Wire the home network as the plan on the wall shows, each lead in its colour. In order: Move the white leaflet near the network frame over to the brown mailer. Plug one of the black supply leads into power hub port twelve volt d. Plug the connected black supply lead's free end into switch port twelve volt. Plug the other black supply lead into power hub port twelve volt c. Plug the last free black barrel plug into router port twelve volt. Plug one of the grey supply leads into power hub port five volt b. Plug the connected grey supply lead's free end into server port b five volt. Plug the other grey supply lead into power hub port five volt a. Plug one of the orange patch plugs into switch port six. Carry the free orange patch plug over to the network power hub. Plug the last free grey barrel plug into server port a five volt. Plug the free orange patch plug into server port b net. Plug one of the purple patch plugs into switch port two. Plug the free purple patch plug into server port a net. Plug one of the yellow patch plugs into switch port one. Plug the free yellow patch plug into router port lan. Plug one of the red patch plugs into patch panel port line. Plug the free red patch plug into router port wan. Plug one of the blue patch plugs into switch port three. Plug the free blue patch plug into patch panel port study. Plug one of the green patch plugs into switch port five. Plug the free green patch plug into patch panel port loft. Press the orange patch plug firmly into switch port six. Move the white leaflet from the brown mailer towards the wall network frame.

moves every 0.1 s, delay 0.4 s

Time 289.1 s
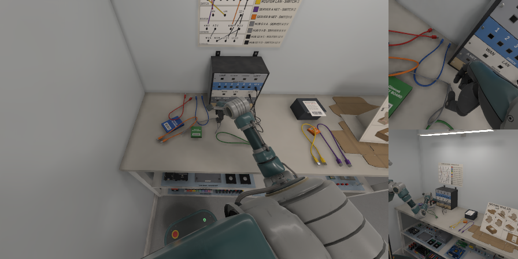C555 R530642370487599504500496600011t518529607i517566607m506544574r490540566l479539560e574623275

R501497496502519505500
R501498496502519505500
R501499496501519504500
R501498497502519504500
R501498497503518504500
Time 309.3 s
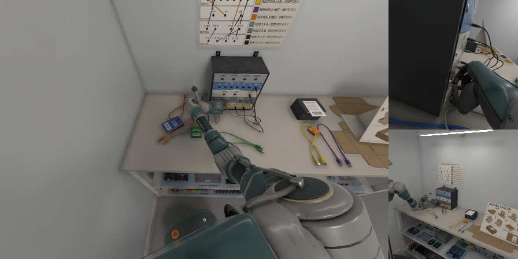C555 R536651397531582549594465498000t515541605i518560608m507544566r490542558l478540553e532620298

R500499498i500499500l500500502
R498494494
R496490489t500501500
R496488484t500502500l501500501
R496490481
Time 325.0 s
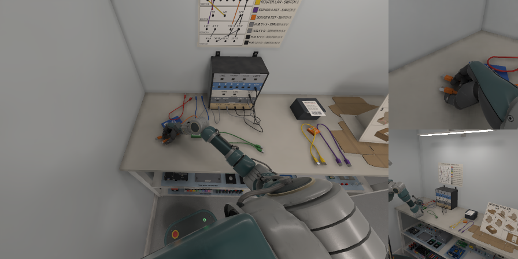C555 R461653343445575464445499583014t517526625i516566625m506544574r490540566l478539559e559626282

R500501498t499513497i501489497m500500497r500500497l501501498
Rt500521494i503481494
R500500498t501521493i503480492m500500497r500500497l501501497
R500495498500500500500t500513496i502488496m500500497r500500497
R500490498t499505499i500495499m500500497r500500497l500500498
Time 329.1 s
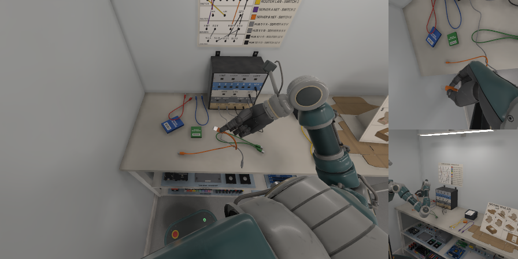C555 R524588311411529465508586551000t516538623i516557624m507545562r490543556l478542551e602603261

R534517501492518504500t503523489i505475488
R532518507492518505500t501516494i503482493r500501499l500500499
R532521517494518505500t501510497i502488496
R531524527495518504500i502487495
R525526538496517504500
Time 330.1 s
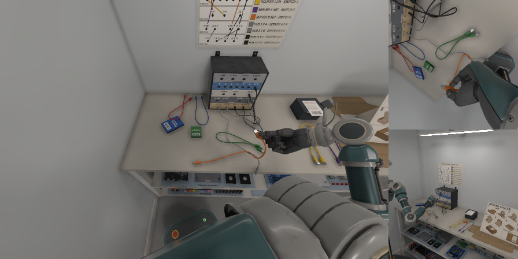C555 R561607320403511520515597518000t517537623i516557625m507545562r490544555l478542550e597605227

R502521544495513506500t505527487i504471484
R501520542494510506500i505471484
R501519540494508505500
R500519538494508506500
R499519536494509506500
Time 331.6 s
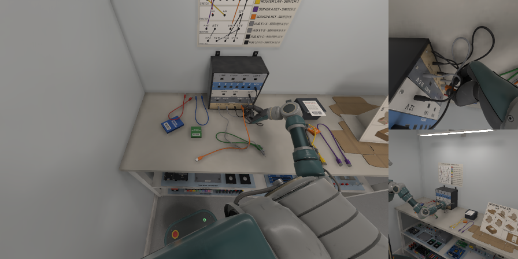C555 R566636382425500566491599489000t517538623i516557625m507545562r490544555l478542551e591612271

Rt502523491i504476489r500500501
Rt502526489i505473487
Rt503529486i506470485l501500500
R500499500500499497500t503527488i506473487
R502499502501498494500t502519493i504480492m500501499r500500499
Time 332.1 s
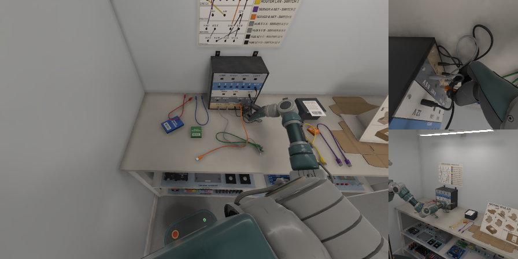C555 R565637386425500566490599489000t516538624i516557625m507545562r490544555l478542551e589612275

R504498503503498492500t501514495i503484494m500501500
R505498504503497491500t501515495
R503499502502497492500i500483493
R501499501t502517494i502481493
Rt503520492i504478491
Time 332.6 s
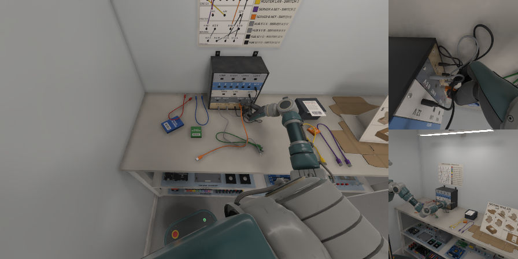C555 R565637387424503565494599489000t516538624i517557626m507545562r490544556l478542551e590611275

Rt503524490i504475489
Rt504528487i506471485
R500498499498501503500t505532485i507468483
R500498499494503509500t505533483i506466481
R500499499493503509500
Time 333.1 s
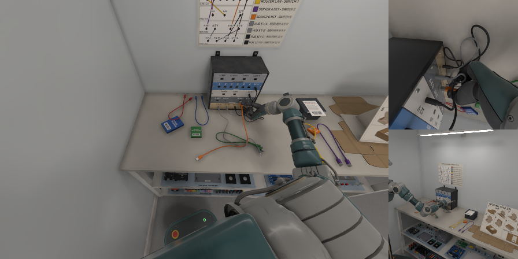C555 R567637388422508563504600492000t514538624i516557626m507546562r490544555l478542551e591609276

R499499499496502505500
Rt506532484
R499499499t506528487i505470485
Rt505521492i503477490
R500499500497499501500t504515495i502483493
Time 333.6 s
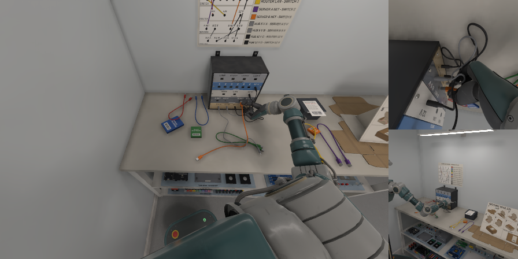C555 R567637388424505565495599486000t513539624i517557626m507546562r490544555l478542551e590609278

R499499501493499503500i502482493
R499499502490499504500t505518494i503480492
R499499502489499505500t505521492i504477491
R499499502491499504500t505524490i500475488
R499499503t507526488i497474486
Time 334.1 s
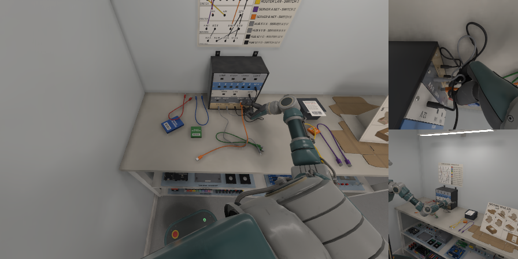C555 R567637388424506565493598483000t512538624i517557626m507546562r490544555l478542551e590609278

R499499503498499500500t510529486i503469483
R499499504497499500500t511532484i505467481
R499498503
hold
hold
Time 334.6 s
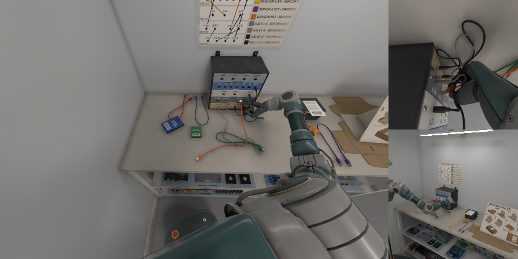C555 R567637390423510563487594469000t508540623i518555626m507546562r490544555l478542551e590605285

Rt518525489i504479487
Rt509509496i500498500
Rt509510496i500497499
Rt509512494i501494496
Ri502493495
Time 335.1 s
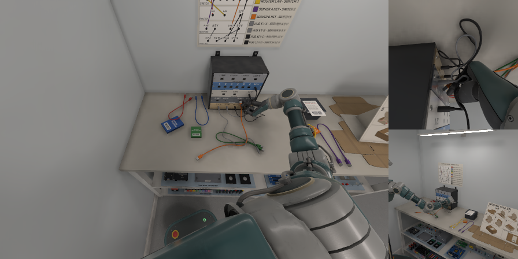C555 R567637391422512562487593466000t509557616i521531614m507546562r490544555l478542551e589604288

R499499499t507509496i501497498m500498500
R499499497t505505498i500500499m500499501r500499501l500500501
R499499494t505493503i498512505m500497505r500498503l501498504
R499498491t502478507i495526509m500497509r500499505l501498506
R499498487t501474508i495531510m500498510r500498505l501498507
R499497485t503475506i496527507r500499503
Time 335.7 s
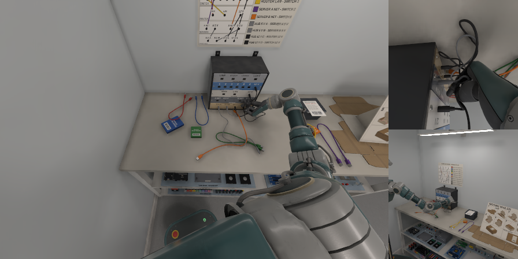C555 R567637391422512562487593467000t510557616i520532615m507547562r490544555l478542551e589604288

R500498484t507479504i497516504r500500502
R501497483502500499500t508487502m500500501r500500502l500500501
R501497481506500497500t507493501r500500502l500500501
R502496479510501496500r500500502
R503496477512501496500t499504500r500500502
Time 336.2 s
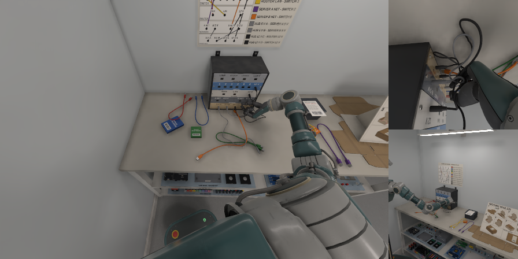C555 R567636386422512562487593466004t510534624i516561625m507544573r490541562l479539558e591605283

R503496479511500496500t497507500
R502496483509500496500t497507499r500499501
R501497489
R500499495502500499500
R500499498501500500500
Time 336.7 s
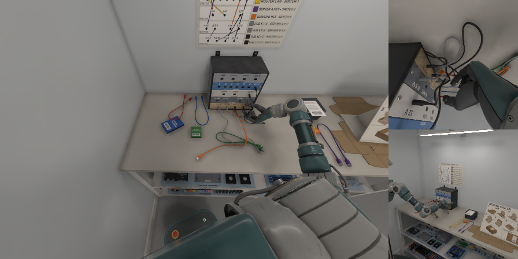C555 R568635377424508564492597478017t518523625i515565626m507544574r490541565l478539560e594609269

hold
hold
R501488495
R504476490
R506464485
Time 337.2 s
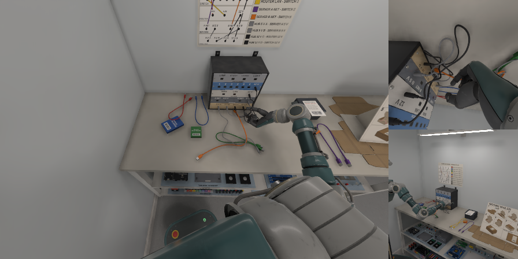C555 R569634373424505565495599486010t516530624i515565626m507544574r490540566l478539560e594611262

R507459482
R507456481
R507456482
R507456482
R507456482
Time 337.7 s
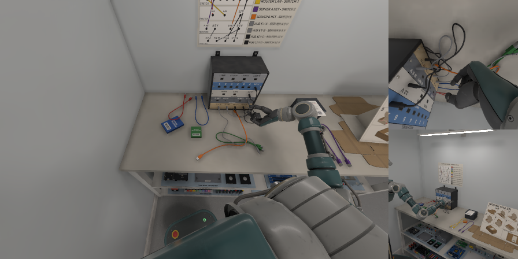C555 R571626369424505565495599486010t516530624i515565626m507544574r490540566l478539560e597609260

R506463485
R504472489
R501485493
hold
hold
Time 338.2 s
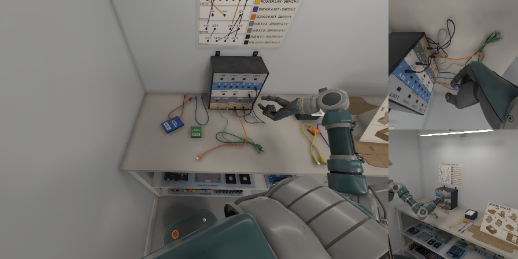C555 R575604360424506565495599486010t516530624i515565626m507544574r490540566l478539560e602604255

hold
hold
hold
R500500500
hold
hold
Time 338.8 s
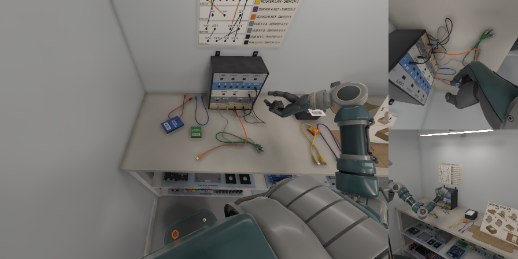C555 R576596358424505565495599486010t516530624i515565626m507544574r490540566l478539560e603602255

hold
Rt499499500i500502500
Rt499490502i499512502
Rt499476502i499526501
Rt500466499i500534498
Rt501469497i501527496
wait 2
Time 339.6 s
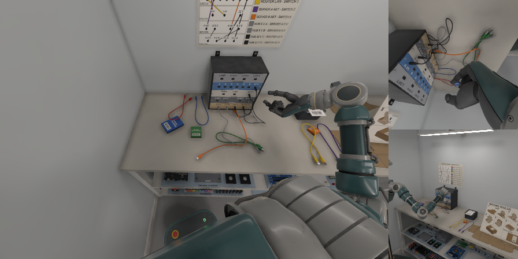C555 R576596358424505565495599486021t515523626i514573627m507544574r490540566l478539560e603602255

hold
hold
R497500495504497498500t500507502i500492502
R495500491508494497500t500513502i500486502
R492501485511491495500t500515500i500484497
R490501481513489494500t500511497i500489493
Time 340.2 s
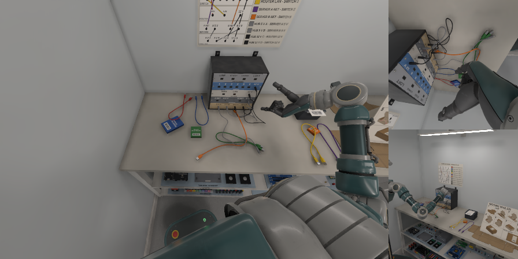C555 R576596358424505565495599486072t515488623i515605624m507544574r490540566l478539560e603602255

R489502481514488494500t499508492i500490485
R488503483515488494500t500510485i501489486
R487504485515488493500t500509486i501490491
R486505486514488493500t501511490i501490497
R485505485514488494500t501511496i501494499
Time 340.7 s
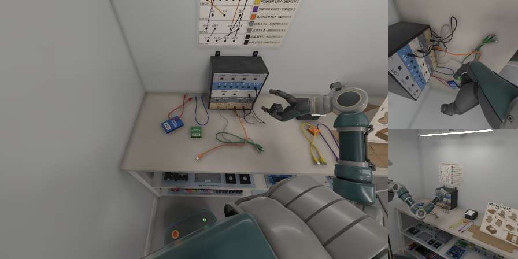C555 R573597352417502556502600500046t516504624i515586622m507544574r490540566l478539560e601606251

R484506483514488494500t502510499i501495500
R482506482515488494500t500501499i501495498l500500499
R482506482514488493500t499496500i500498500l501500500
R482506482514488493500t500499500
R483506482514488493500t501503500
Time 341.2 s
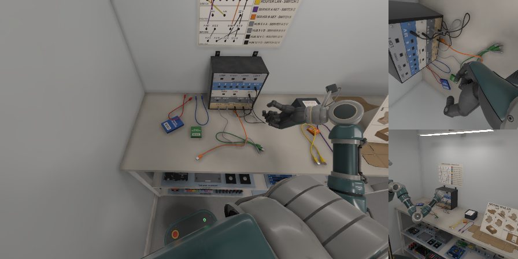C555 R567599344407499537510596527022t516521607i517570608m507544574r490540566l478539560e595611245

R482506483514488494500t501505499
R482506484514488494500t500506498i501494498m500500499r500500499l500500499
R482506485515488494500t500501500i500501500m500500501r500501500l499500500
R482507486515488494500l500500501
R482508488514488493500i499503501r500500501l500500501
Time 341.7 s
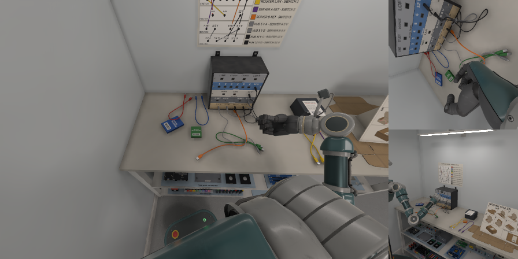C555 R558602334402504517512584553017t517523607i517567608m507544574r490540566l479539560e589616238

R482508489514488493500
R481508490514488494500
R480509491514488494500
R480510493514488493500
R481511494514488493500
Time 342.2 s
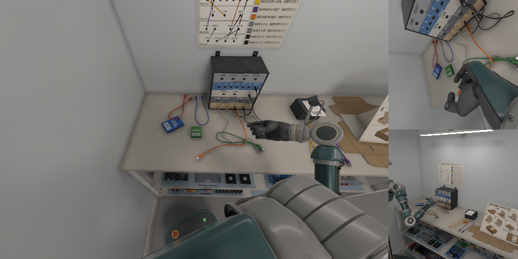C555 R549606326401513498507566574015t517526606i517568608m507544575r490541566l479539560e584620234

R481511495515488494500
R480512496515488494500
R479512498514488493500
R479513500514488493500
R479514501514488494500
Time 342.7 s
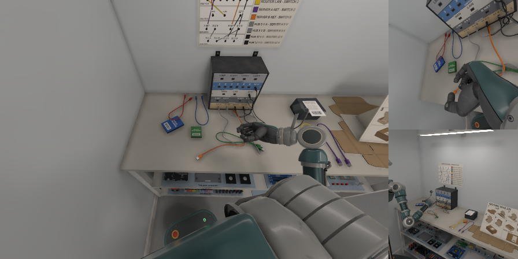C555 R540611322405526482496545589015t517526606i517568608m507544575r490540566l478539560e580622233

R479515502514488494500
R479515503515488493500
R479515503515489493500
R479515504514489494500
R479515504514488494500
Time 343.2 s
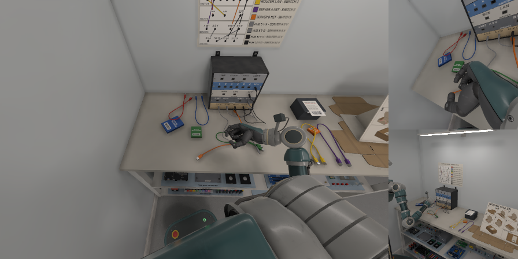C555 R530619321414542471479523595015t517526606i517568608m507544575r490540566l478539560e576624235

R479516504514488493500
R479516504515488493500
R480515504515489494500
R481514503514489494500
R483514502513490494500
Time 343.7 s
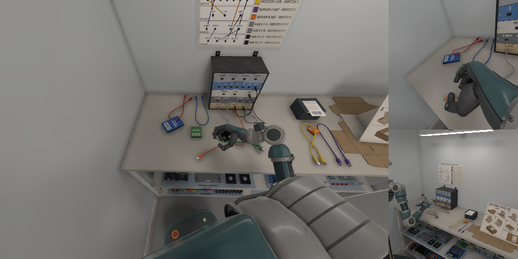C555 R520627322426559467461502592015t517526606i517568608m507544575r490540566l478539560e574627239

R487516502511491495500
R491521501e492503500
R494525500502498499500e490504496
R496524499
R498518499
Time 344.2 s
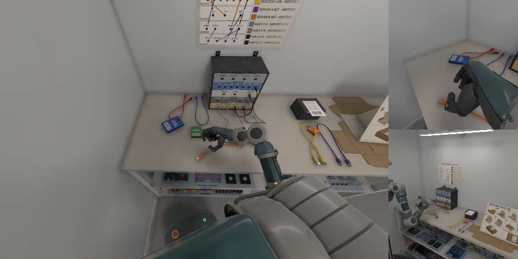C555 R511636324440575471442485580015t517526606i517568608m507544575r490540566l478539560e572628244

R500510499
hold
hold
hold
R496504494
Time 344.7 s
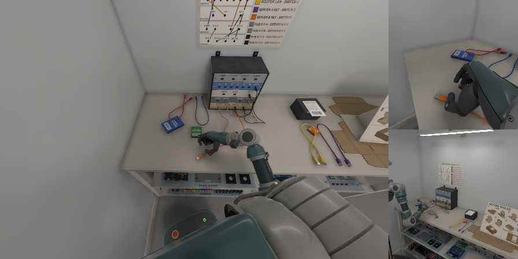C555 R508647325443577472438482577015t517526606i517568608m507544575r490540566l478539560e569629243

R493509489499499501500
R491513486498499502500
R492514487499499502500
R494513491499499501500
R497511495
R498509498
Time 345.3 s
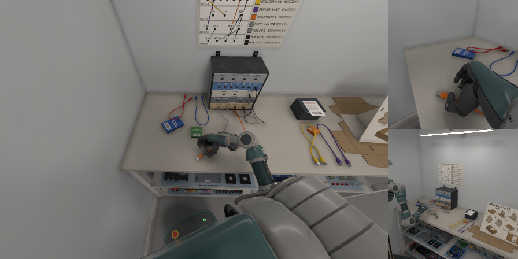C555 R507650323443577471438483576015t517526606i517568608m507544575r490540566l478539560e568630241

R499508499
R500507499
R500507499
hold
hold
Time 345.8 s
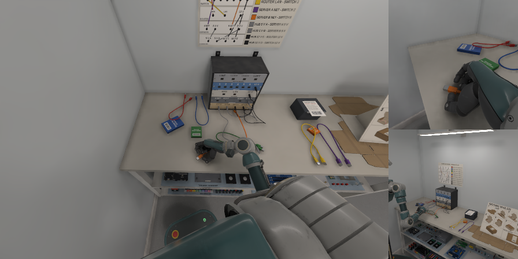C555 R505656320442575469437483576015t517526606i517568608m507544575r490540566l478539560e566630238

Rt497500501
R499505499
R499503499t496500501
R499502499t497501500
Rt499505498i501495498m500500498r500500499l500500499
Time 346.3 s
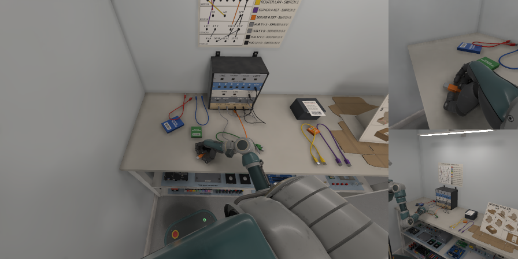C555 R505656320443576469437483576015t519527606i517568608m507544575r490540566l479539560e567630239

Rt499510496i501490496m500500497r500500497l501500497
Rt500516494i503486494m500500497
Rt500516493i502486493m500500497r500500497l501500497
Rt500514494i502488495m500500497r500500497
R499500499t500515493m500500497r500500497l500500498
R499495499t501515493i503486494m500500497r500500497l500500498
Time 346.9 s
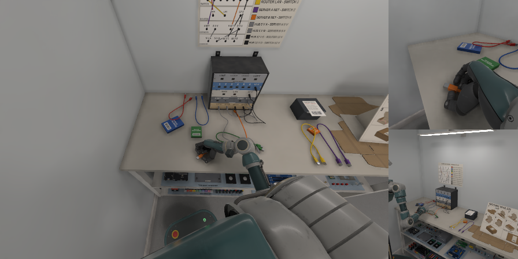C555 R505656320443576469437483576008t519531605i518563606m507544573r490540565l479539559e567630239

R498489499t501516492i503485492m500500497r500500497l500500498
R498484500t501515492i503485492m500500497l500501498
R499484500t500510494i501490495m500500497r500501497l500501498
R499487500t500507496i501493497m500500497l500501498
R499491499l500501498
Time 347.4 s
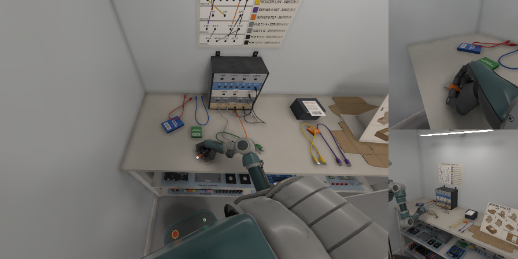C555 R505656319442576469437483576002t519535606i518560607m507544568r490540560l479539555e567630238

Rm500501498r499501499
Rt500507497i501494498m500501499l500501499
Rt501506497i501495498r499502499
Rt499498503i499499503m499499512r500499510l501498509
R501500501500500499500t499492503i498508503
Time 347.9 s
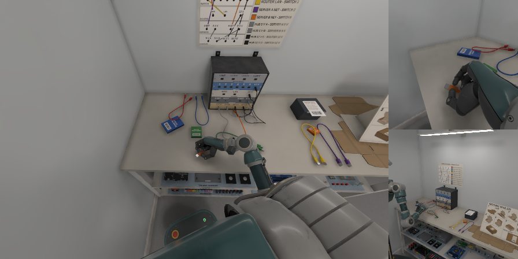C555 R505649320442575469437483576000t518538605i519556606m507544563r491541557l479541551e568629239

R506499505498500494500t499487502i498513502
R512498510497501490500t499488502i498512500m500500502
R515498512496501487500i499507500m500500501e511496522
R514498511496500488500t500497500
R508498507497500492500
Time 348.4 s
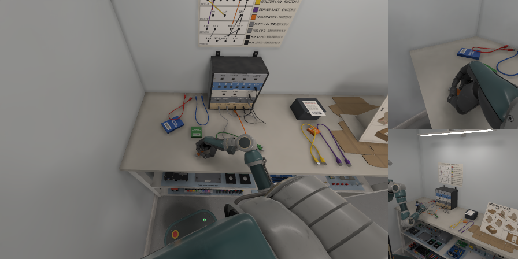C555 R505649320442576469437483576000t518539606i519555607m506543572r490540564l479539558e568629239

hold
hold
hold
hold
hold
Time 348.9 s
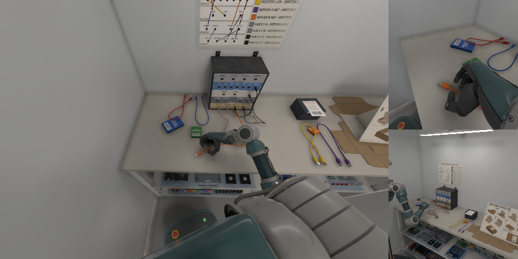C555 R512649325456583464436499577014t517527607i517567608m506544575r490540566l479539560e573628248

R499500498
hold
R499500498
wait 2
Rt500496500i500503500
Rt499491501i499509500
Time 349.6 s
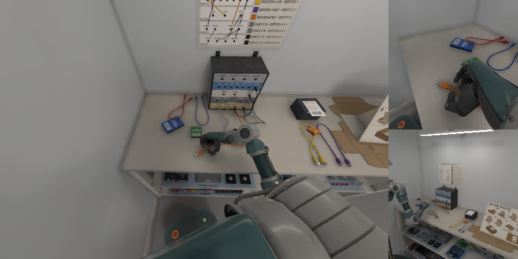C555 R512649324457583464436500577014t517527607i517567608m506544575r490540566l479539560e573628248

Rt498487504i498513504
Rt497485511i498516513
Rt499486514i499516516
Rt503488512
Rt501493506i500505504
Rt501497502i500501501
